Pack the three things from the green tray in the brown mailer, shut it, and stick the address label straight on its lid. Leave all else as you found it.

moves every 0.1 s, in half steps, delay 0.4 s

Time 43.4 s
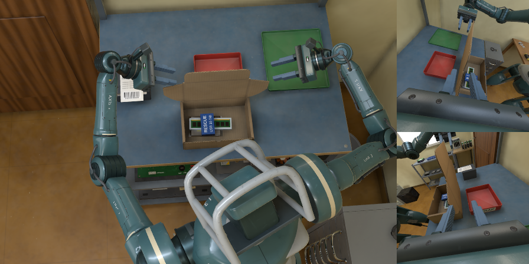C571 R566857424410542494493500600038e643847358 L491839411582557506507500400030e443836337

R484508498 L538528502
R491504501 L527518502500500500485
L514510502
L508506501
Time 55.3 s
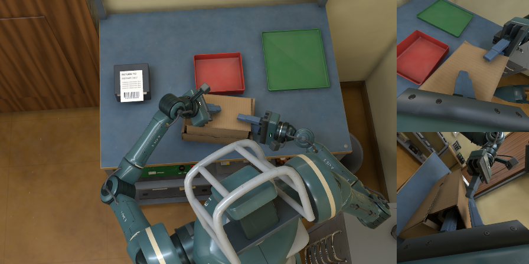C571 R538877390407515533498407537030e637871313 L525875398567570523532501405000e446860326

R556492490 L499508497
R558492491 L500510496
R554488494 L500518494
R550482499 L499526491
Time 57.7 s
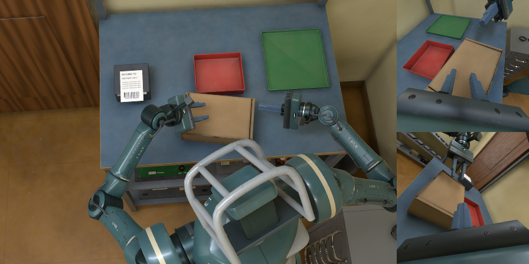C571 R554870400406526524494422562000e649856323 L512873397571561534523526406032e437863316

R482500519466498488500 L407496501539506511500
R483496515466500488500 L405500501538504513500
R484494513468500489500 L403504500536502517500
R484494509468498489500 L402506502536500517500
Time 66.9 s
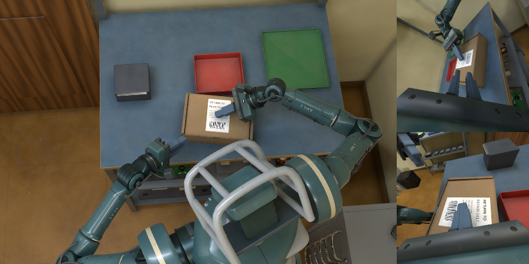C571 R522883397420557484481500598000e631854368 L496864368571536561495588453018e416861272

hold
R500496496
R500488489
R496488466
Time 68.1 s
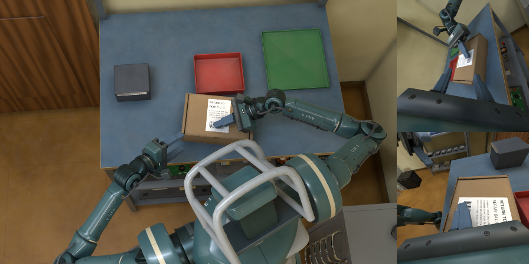C571 R521883387420557484481500598000e634853366 L495863367571536561495588453050e416860272

R560428511500500500540
R562442512500500500540
R552460510
R528478505
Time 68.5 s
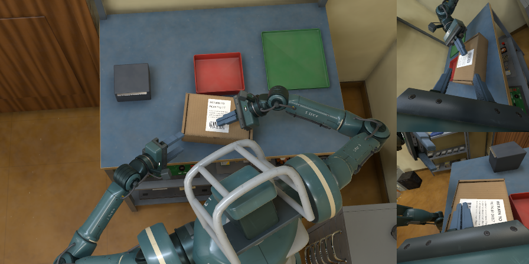C571 R524876388419557485481500598006e636850366 L495863367571536561495588453050e416860272

R510492502
hold
hold
hold
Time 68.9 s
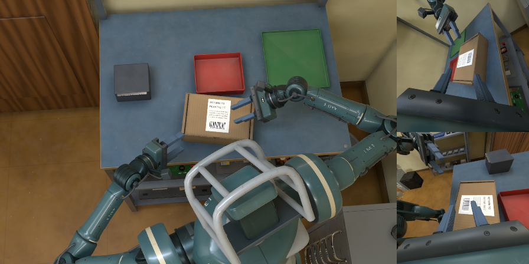C571 R535865390419557485481500598042e645836363 L495863367571536561495588454050e416860272

hold
hold
hold
hold
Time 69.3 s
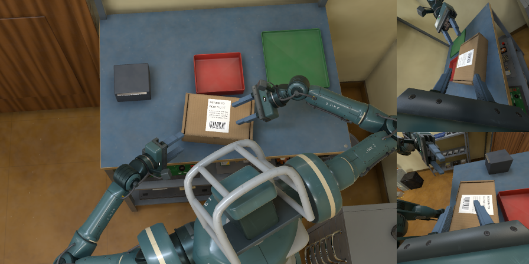C571 R536865390419557485481500598050e646834363 L495863367571536561495588453050e416860272

hold
hold
hold
hold
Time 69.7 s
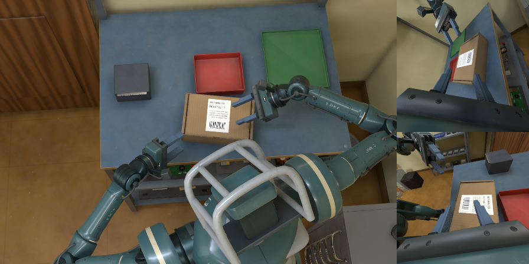C571 R536865390419557485481500598050e646834363 L495863367571536561495588453050e416860272

done
